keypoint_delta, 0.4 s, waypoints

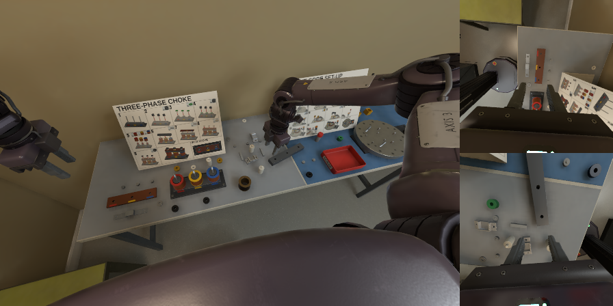R 182 600 445, 0 100 0, 44 0 -90, 46. L -440 398 231, 0 100 0, -22 0 97, 41. Base. Camera 712, 0 82 57, 100 0 0

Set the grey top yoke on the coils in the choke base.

R601526537497500499505499503 L501500500 B500500500
